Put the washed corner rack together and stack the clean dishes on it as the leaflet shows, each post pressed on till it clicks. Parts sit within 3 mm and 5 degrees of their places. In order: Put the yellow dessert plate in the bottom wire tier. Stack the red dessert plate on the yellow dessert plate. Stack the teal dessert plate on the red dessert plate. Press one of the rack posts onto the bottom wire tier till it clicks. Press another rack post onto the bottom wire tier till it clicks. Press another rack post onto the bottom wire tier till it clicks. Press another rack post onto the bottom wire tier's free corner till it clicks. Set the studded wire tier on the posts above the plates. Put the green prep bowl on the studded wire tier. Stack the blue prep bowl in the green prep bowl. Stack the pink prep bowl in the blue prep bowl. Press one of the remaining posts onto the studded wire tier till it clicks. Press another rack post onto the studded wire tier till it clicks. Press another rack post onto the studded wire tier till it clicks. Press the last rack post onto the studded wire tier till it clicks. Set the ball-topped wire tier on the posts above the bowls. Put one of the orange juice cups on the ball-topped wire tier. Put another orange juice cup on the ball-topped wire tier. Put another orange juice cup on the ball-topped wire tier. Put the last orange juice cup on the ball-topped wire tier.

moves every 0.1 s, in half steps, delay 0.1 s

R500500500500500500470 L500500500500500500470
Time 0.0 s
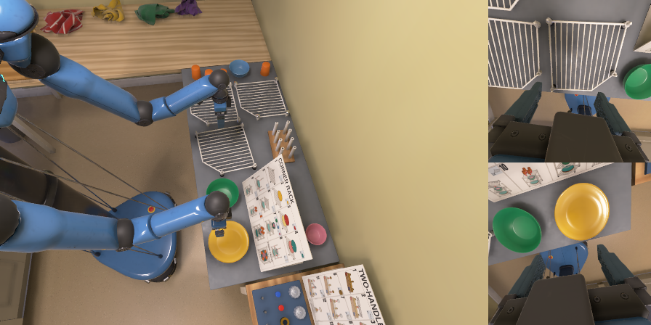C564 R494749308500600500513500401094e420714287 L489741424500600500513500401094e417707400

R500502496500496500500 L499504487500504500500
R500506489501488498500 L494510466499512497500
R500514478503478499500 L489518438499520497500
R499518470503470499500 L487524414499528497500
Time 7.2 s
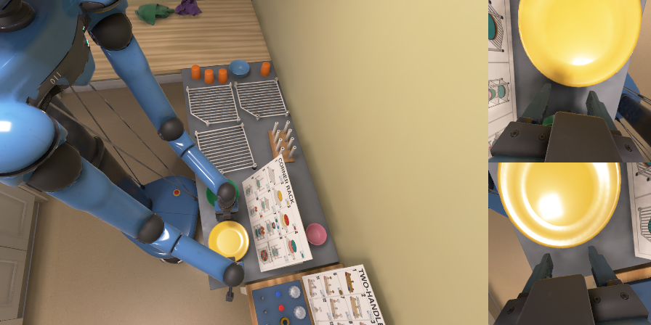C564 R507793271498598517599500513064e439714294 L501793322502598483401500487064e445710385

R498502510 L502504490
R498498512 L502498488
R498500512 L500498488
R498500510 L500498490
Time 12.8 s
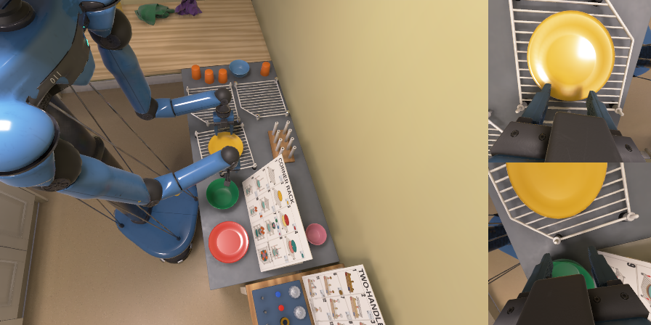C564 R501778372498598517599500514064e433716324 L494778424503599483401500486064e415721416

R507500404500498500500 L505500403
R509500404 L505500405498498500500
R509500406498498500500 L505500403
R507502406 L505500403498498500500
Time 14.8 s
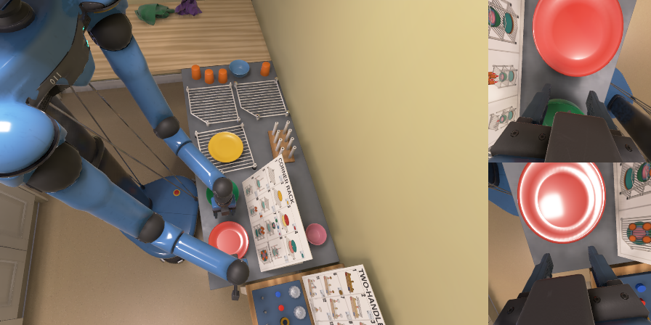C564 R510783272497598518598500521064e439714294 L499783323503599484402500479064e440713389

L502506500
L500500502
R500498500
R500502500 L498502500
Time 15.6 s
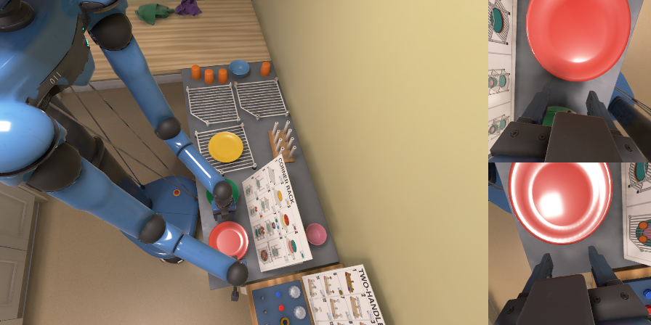C564 R510789272497598517598500521064e440714294 L499789322504599483402500479064e442712387

R500534500 L498532498
R500528502 L500526498
R499514506 L501514494
R498502510 L502504490
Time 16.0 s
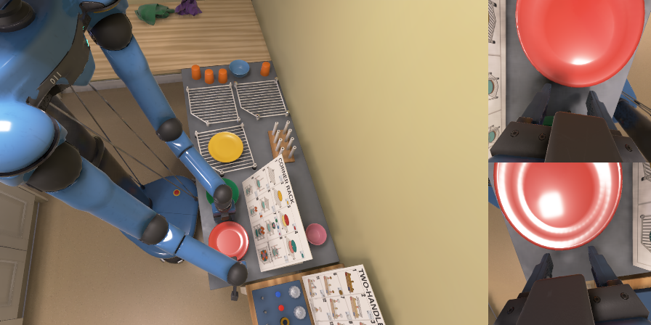C564 R510796272497598517598500521064e443713293 L499796322503599483402500479064e444710385

R496498511 L502500488
R496498511 L502500490
R496500509 L501498492
R496500509 L501494492
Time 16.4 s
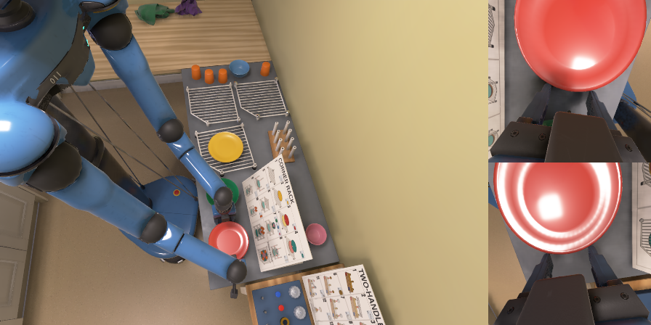C564 R510795273497599516598499520064e441713294 L499796320503599484402500478064e445709383

R496486509 L501480492
R497464508 L502458490
R496438509 L503434492496504497500
R493422515504500501500 L502418498496506497500
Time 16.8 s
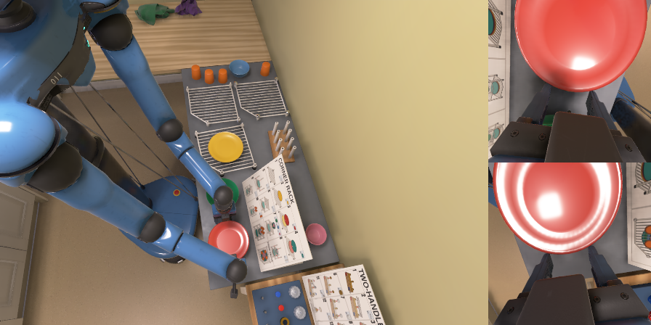C564 R509790273497599516598499520064e440714295 L499791320503599485402500478064e444709384

R492430533504502503500 L503424519
R490450555504502503500 L501444541498506500500
R489474581504502501500 L500468565
R490490600504502501500 L499486583496506499500
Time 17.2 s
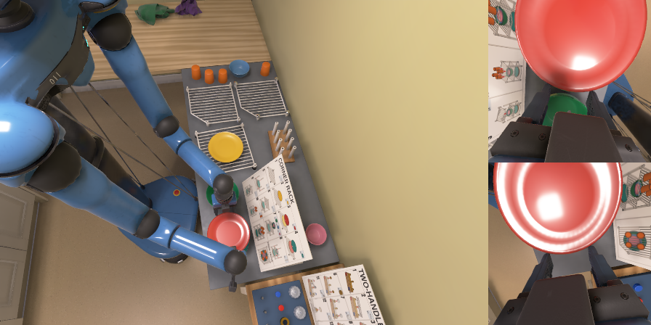C564 R508777281498599516599499517064e435716298 L499777328503599485402500481064e440713390

R487498607504502503500 L498494591496506499500
R486500609 L495496593496506499500
R486500609504500501500 L495496593498506500500
R486500609504502501500 L497496593498506500500
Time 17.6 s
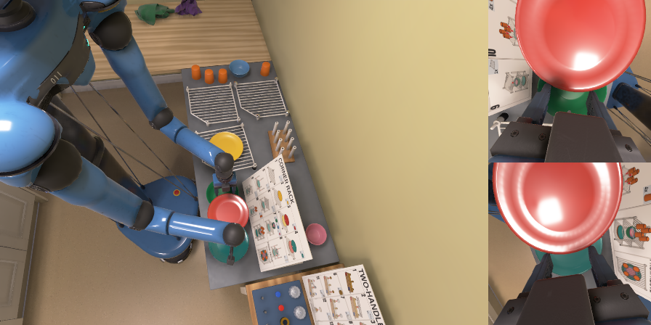C564 R506776302498599515599500515064e429718304 L498776350502599484401500483064e432718403

R488500608504502501500 L498496591498506498500
R488498608 L498498591498506498500
R488498610506500501500 L495498593496506499500
R488498610506502501500 L497496593496506499500
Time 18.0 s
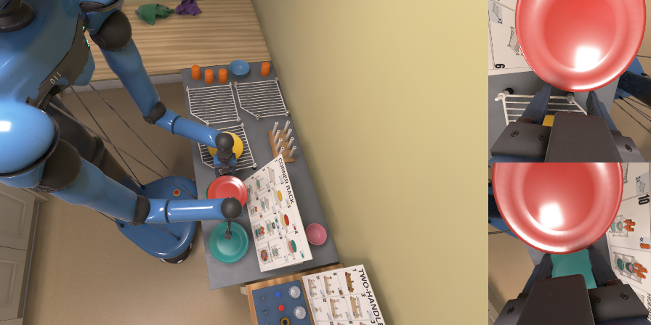C564 R504776324498599515599500512064e425719309 L497776372502599484401500486064e423720411

R488498610504502501500 L497496593498506498500
R488498610 L495498593498506498500
R488498610506500499500 L495498593498506500500
R488498610506502499500 L497498593498506500500
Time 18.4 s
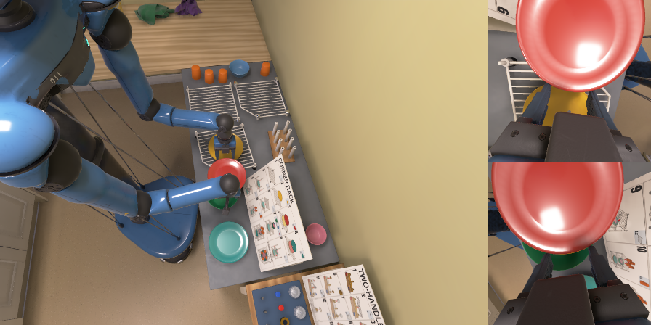C564 R501776346499599515600500509064e426719313 L497776394502599483401500489064e417721415

R490496610 L495498593498506500500
R490496610504500501500 L495498593
R490496612504502501500 L495498593498506500500
R488496610 L496500591
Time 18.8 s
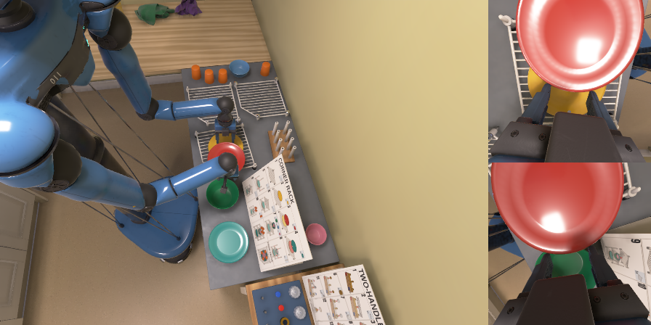C564 R499777368499599515600500506064e429718320 L496776416501599483400500492064e415721416

R490502602506500499500 L495506582498506500500
R490510590506500499500 L495514570
R493522562506500499500 L498526544498504500500
R496530536 L499534518
